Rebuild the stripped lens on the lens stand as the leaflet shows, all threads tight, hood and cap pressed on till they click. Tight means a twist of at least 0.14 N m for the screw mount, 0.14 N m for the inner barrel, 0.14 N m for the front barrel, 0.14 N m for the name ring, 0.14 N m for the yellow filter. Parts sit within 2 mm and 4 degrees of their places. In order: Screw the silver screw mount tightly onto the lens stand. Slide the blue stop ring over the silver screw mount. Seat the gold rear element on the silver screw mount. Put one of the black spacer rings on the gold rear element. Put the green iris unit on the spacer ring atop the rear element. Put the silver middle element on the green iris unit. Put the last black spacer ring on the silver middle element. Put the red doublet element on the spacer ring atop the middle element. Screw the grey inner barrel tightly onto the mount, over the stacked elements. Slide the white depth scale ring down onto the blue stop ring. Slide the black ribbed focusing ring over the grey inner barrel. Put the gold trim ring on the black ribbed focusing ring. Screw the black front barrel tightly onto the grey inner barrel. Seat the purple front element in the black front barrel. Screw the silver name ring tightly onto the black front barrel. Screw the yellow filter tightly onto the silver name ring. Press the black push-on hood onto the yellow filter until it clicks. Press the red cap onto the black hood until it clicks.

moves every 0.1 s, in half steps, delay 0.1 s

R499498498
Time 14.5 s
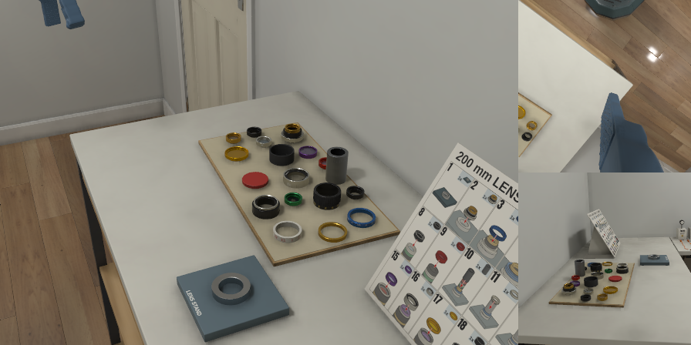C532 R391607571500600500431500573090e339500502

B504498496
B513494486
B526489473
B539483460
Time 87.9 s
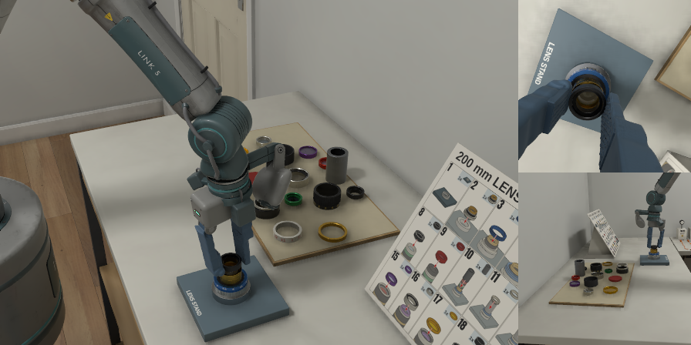C532 R491669452509599506582489555036e420537462

R497508500
R497506500
hold
hold
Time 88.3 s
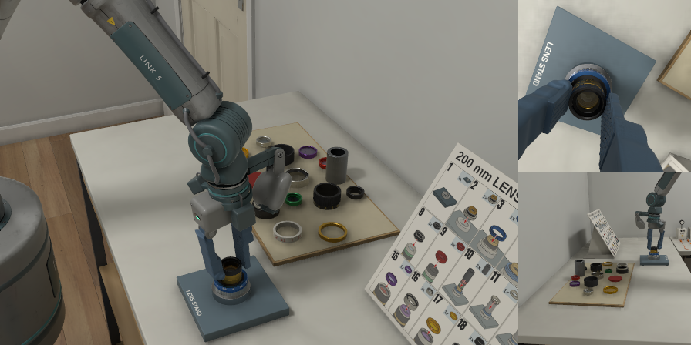C532 R491670451509599506583489555036e421538462

R497498503502500499510
R500496503
hold
R500496503500500500500
R497498503
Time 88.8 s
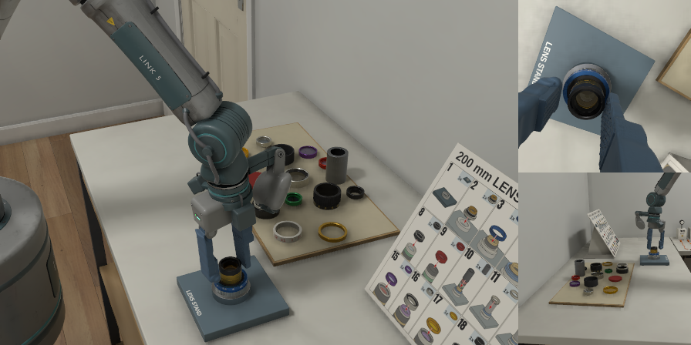C532 R492670452509599507582488555047e421538462

R498496501500502500500
R498482501500508500500
R500466503500516500500
R506450519500526500500
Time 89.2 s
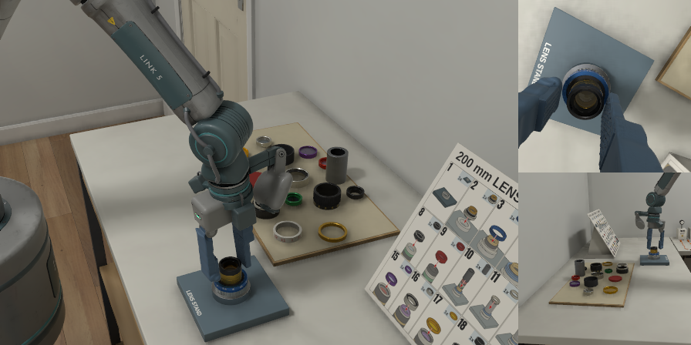C532 R492670452509599506584489554047e421537462

R516446537500534500500
R529456565500542500500
R539470588500548500500
R549488606498550501500
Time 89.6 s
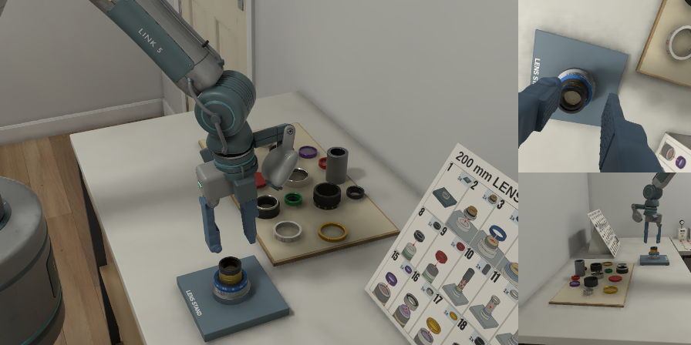C532 R495660459511599504594489534047e417534466

R551500612498550501500
R551512614500550500500
R550518613500552497500
R548526611500552497500
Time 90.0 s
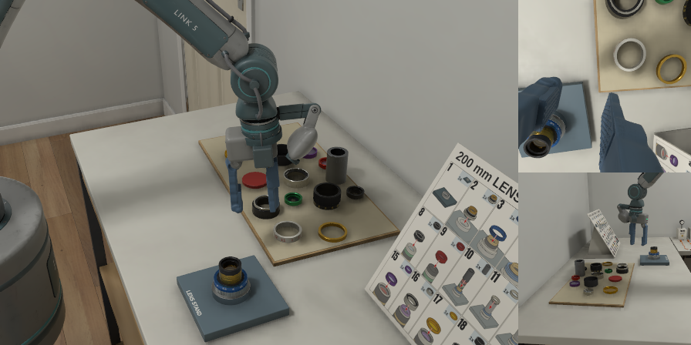C532 R505660480510599500599490500047e423538477

R548534609502550499500
R546542603502550499500
R541546594502550499500
R534550576500546497500
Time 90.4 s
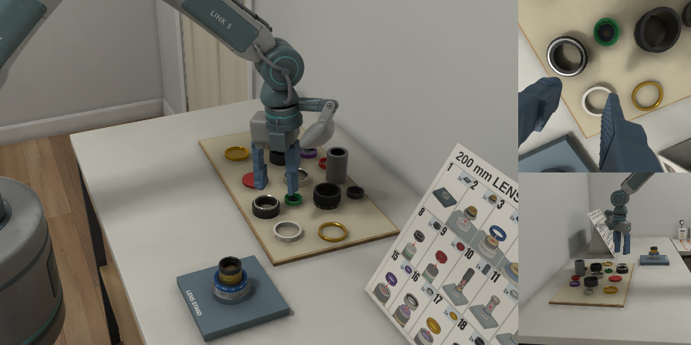C532 R515667502510599496593489465047e433547489

R525548557500540497500
R514544535502532499500
R506534519502524499500
R500520506
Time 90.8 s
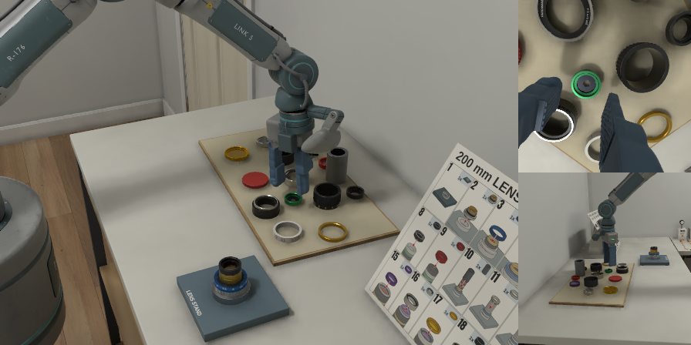C532 R521677515509599493579489440047e440557497

hold
R499498498500500500500
hold
hold
